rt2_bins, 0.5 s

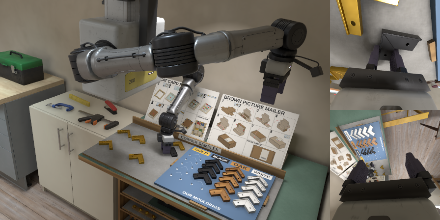R 584 -36 589, 0 0 -100, 0 -100 0, 94. L 67 271 28, 0 0 -100, 71 -71 0, 29. Base. Camera 732 -906 902, -46 78 -43, 84 53 7

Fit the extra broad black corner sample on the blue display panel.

0 128 128 128 128 128 128 0 150 113 163 128 128 128 254 128 128 128
